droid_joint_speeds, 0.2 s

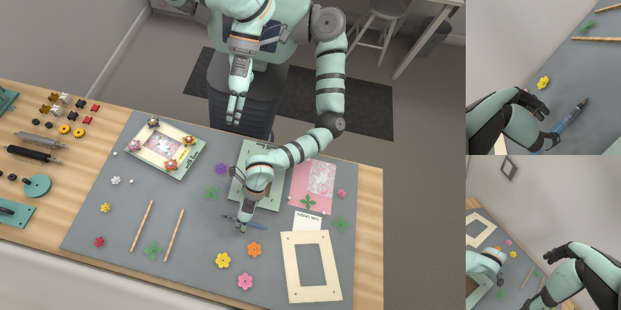R joints 136 35 -90 85 -111 95 -130, 476 53 415, 0 0 -100, 100 0 0, 81, tips 13 -10 103, 18 89 104, 3 90 105. L joints 58 29 -44 75 53 -84 71, 628 124 47, 0 0 -100, -100 0 0, 30, tips 12 -18 104, 18 -61 106, 3 -61 105. Torso joints 278. Base. Camera 866 120 911, -46 -9 -88, -25 97 4

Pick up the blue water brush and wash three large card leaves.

[0.00, 0.00, 0.00, -0.01, 0.00, 0.00, 0.00, 0.00, 0.000, 0.000, 0.000, 0.000, 0.000, 0.000, 0.000, 0.000, 0.000, 0.00, -0.01, 0.00, -0.02, -0.01, 0.02, -0.01, 0.62, 0.000, 0.000, 0.000, 0.000, 0.000, 0.000, 0.000, 0.000, 0.000, 0.000, 0.000, 0.000, 0.00]
